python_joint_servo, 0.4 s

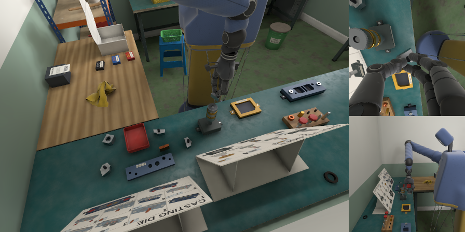R joints 112 22 -112 139 -68 5 19, 466 -49 142, -1 -4 -100, -100 -9 1, 0, tips 0 -10 175, 15 13 178, -15 1 174. Torso joints 696. Base. Camera 1044 -218 721, -60 -5 -80, -1 100 -5
arm.servo_j([1.959, 0.381, -1.950, 2.426, -1.189, 0.094, 0.332])
arm.gripper.move(0.000)
arm.move_thumb(0.000, -0.010, 0.175)
arm.move_index(0.015, 0.013, 0.178)
arm.move_middle(-0.015, 0.001, 0.174)
torso.move(0.696)
base.move(0.000, 0.000, 0.000)

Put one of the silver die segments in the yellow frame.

arm.servo_j([1.858, 0.198, -1.941, 2.292, -1.166, 0.052, 0.662])
arm.move_thumb(0.000, 0.005, 0.168)
arm.move_index(0.015, -0.007, 0.169)
arm.move_middle(-0.015, -0.004, 0.171)
